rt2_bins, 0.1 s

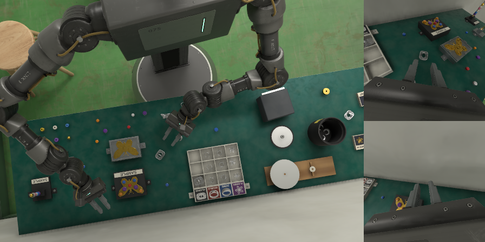R 596 -421 145, 78 21 -59, 26 -97 0, 22. L 407 -113 68, 51 -63 -58, -78 -63 0, 32. Base. Camera 476 -79 1354, -10 3 -99, 26 97 0

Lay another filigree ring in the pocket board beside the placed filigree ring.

0 128 128 128 128 128 128 203 135 120 123 128 128 128 169 128 128 128
